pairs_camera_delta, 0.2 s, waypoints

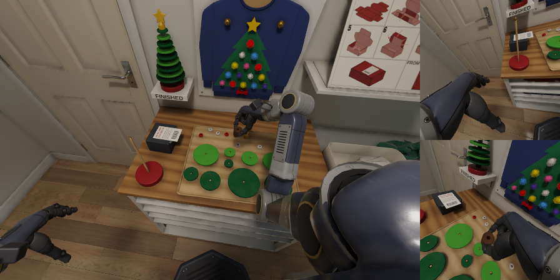R 109 -40 655, -37 68 63, -31 -73 61, 13, tips 15 27 124, 16 66 126, 6 44 64, -10 41 57, -21 40 52. L -364 237 438, 24 55 80, 37 71 -60, 96, tips 15 12 123, 21 -106 124, 4 -106 125, -13 -107 122, -28 -104 102. Base. Head -22 50. Camera 656, 0 -64 -77

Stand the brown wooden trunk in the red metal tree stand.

R: position x=-48 y=-1 z=-21 rotation rx=+0.0 ry=-0.9 rz=-1.2 grip=-13 thumb thumb_x=+1 thumb_y=+13 thumb_z=-3 index index_x=+2 index_y=-13 index_z=-3 middle middle_x=+0 middle_y=+1 middle_z=-1 ring ring_x=-1 ring_y=+1 ring_z=-1 little little_x=+0 little_y=+1 little_z=-1 | L: rotation rx=+0.1 ry=+0.0 rz=+0.0
